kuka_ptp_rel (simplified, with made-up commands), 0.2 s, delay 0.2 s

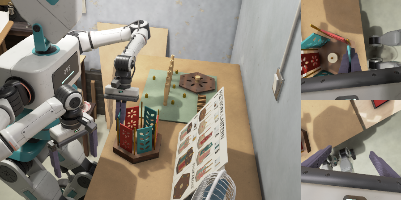R joints 99 74 -74 129 -72 107 -91, 319 -299 148, 0 0 -100, -50 -87 0, 128. L joints 102 27 -93 116 98 -68 7, 368 -24 97, 5 -34 -94, -99 -14 0, 3. Torso joints 266. Base. Camera 735 -1008 948, -20 80 -56, 96 27 4

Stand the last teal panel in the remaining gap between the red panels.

R: PTP_REL {A1 -0.02, A2 0.03, A3 -0.01, A4 -0.02, A5 -0.02, A6 -0.01, A7 -0.05}
L: PTP_REL {A1 -0.07, A2 -0.37, A3 -0.17, A4 -0.33, A5 0.02, A6 -0.32, A7 -0.55}
L: GRIP(0.0)
